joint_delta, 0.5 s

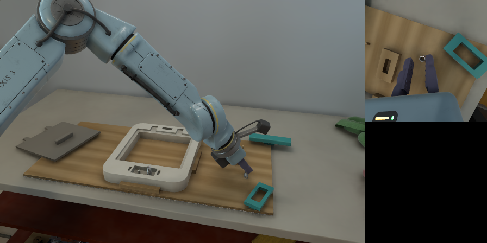R joints 19 51 -46 101 91 25 105, 467 -496 48, 30 -53 -79, -87 -49 0, 24. Torso joints 469. Base. Camera -192 -471 507, 87 18 -46, 20 -98 1

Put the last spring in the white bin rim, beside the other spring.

R505518505489525500484476 B500500500
